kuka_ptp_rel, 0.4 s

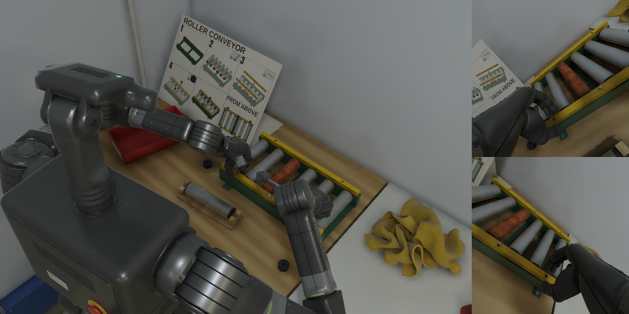R joints 25 39 -25 130 22 -100 48, 426 -232 75, 0 0 -100, 99 -17 0, 25, tips 15 27 124, 24 67 126, 6 67 125, -10 40 66, -22 39 59. L joints 75 24 -86 110 38 -84 77, 465 6 75, 0 0 -100, -99 16 0, 25, tips 15 -27 124, 23 -67 126, 6 -67 126, -10 -41 66, -21 -39 59. Torso joints 276. Base. Camera -247 -435 1026, 58 36 -73, 54 -84 1

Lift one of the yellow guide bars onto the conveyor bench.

R: PTP_REL {A1 -0.63, A2 -0.06, A3 -0.21, A4 -0.46, A5 -0.46, A6 0.83, A7 0.11}
R: GRIP(10.2)
R: SET_thumb({thumb_x 0.1, thumb_y 3.6, thumb_z 0.0})
R: SET_index({index_x 0.0, index_y -7.2, index_z 0.1})
R: SET_middle({middle_x 0.0, middle_y -6.3, middle_z 0.1})
L: PTP_REL {A1 -0.72, A2 -0.01, A3 -0.36, A4 -0.43, A5 -0.85, A6 0.61, A7 0.04}
L: GRIP(9.0)
L: SET_thumb({thumb_x 0.1, thumb_y -4.3, thumb_z 0.0})
L: SET_index({index_x 0.0, index_y 7.4, index_z 0.1})
L: SET_middle({middle_x 0.0, middle_y 7.9, middle_z 0.1})
